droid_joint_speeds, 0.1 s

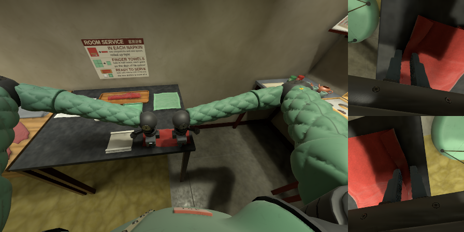R joints 80 42 -105 133 69 -79 4, 495 -83 820, 0 0 -100, -100 0 0, 16. L joints 90 36 -116 131 72 -71 7, 507 75 820, 0 0 -100, 100 -1 0, 16. Torso joints 672. Base. Head -7 46. Camera 139 0 1433, 69 -9 -72, -12 -99 1

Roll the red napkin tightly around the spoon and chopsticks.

[0.00, 0.00, 0.00, 0.00, 0.00, 0.00, 0.00, 0.85, 0.00, 0.00, 0.00, 0.00, 0.00, 0.00, 0.00, 0.85, 0.000, 0.000, 0.000, 0.00, 0.00, 0.00]
